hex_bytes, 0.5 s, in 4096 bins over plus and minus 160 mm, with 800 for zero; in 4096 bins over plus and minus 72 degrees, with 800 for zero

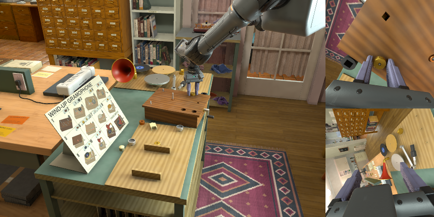R 330 408 1674, -63 47 61, 39 88 -27, 94. L 164 692 1427, 1 100 0, -99 1 -17, 34. Base. Camera 798, 0 49 87, 100 1 0

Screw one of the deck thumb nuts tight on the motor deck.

8008008008008008000007FC8017F77F47FD1A5A28800800800
